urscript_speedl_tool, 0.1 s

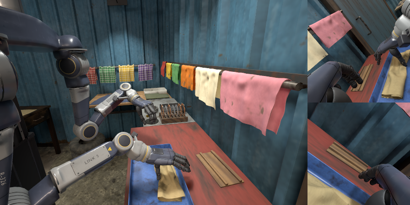R 53 431 477, 36 93 4, 93 -36 10, 96, tips 15 -14 123, 21 104 125, 4 106 125, -13 106 122, -27 101 104. L -43 312 699, 31 91 -29, -66 42 63, 52, tips 15 -13 124, 24 -80 125, 7 -81 125, -10 -40 66, -21 -39 60. Base. Camera 1290, -1 29 96, 100 5 0

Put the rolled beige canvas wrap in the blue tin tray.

speedl(in_tool([0.003, 0.013, 0.009, 0.03, -0.02, 0.00]), a=5) # right
rq_move(0) # right
set_thumb([0.000, 0.000, 0.000]) # right
set_index([0.000, 0.000, 0.000]) # right
set_middle([0.000, 0.000, 0.000]) # right
set_ring([0.000, 0.000, 0.000]) # right
set_little([0.000, 0.000, 0.000]) # right
speedl(in_tool([0.000, 0.000, 0.000, 0.00, 0.00, 0.00]), a=5) # left
rq_move(115) # left
set_thumb([0.000, 0.000, 0.000]) # left
set_index([0.000, 0.000, 0.000]) # left
set_middle([0.000, 0.000, 0.000]) # left
set_ring([0.000, 0.000, 0.000]) # left
set_little([0.000, 0.000, 0.000]) # left
set_base([0.000, 0.000, 0.00])
